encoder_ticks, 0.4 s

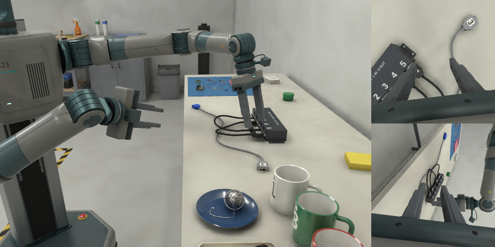R joints 63 9 -49 86 -81 66 -131, 606 194 165, -17 91 -38, -7 37 93, 34. L joints 98 56 -95 73 -92 79 20, 737 518 95, 26 2 -97, 6 -100 0, 74. Torso joints 626. Camera 1267 -336 484, -66 65 -37, 71 71 -2
2765,2152,1486,3025,1132,2799,562,34,3165,2686,972,2875,1005,2949,2276,74,626

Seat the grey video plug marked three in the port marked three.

2765,2152,1486,3025,1132,2799,562,34,3079,2645,1074,2771,1139,2823,1763,90,626
